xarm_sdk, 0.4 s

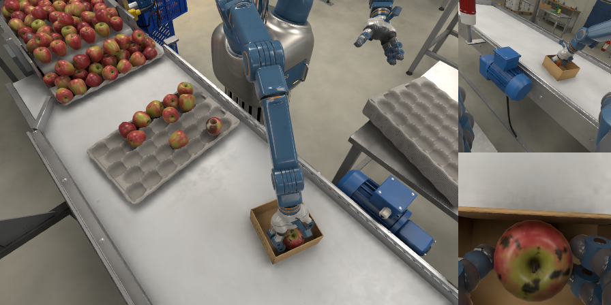R 637 -490 48, 36 -11 -92, -29 -96 0, 60, tips 0 -44 116, 15 40 117, -16 37 118. L 431 86 291, 57 -78 -26, -71 -63 33, 115, tips 0 72 116, 15 -71 117, -15 -71 117. Camera 742 -805 903, -43 36 -83, 65 76 -1
right.set_servo_cartesian([637.4, -489.7, 48.3, -179.8, -22.4, -17.2])
right.set_gripper_position(444)
right.move_thumb(0.0, -43.8, 116.0)
right.move_index(15.4, 40.0, 117.2)
right.move_middle(-15.7, 37.3, 117.7)
left.set_servo_cartesian([431.0, 85.6, 290.8, 128.6, -65.2, 0.4])
left.set_gripper_position(850)
left.move_thumb(0.0, 72.0, 115.6)
left.move_index(15.2, -70.7, 117.3)
left.move_middle(-15.2, -70.7, 117.3)

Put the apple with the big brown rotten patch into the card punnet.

right.set_servo_cartesian([637.0, -489.1, 50.3, -179.8, -22.4, -17.2])
right.set_gripper_position(498)
right.move_thumb(0.0, -46.2, 116.0)
right.move_index(15.4, 43.8, 117.2)
right.move_middle(-15.7, 44.1, 117.7)
left.set_servo_cartesian([431.3, 85.5, 292.6, 128.6, -65.2, 0.4])
